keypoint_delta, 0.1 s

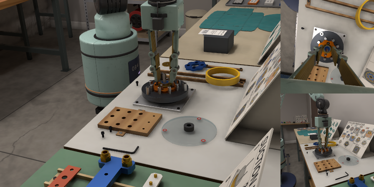R 52 503 1185, 0 100 0, 94 0 -34, 39. Base. Camera 1413, -3 43 90, 100 6 0

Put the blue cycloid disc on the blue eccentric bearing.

R500497500494500502506500498 B500500500
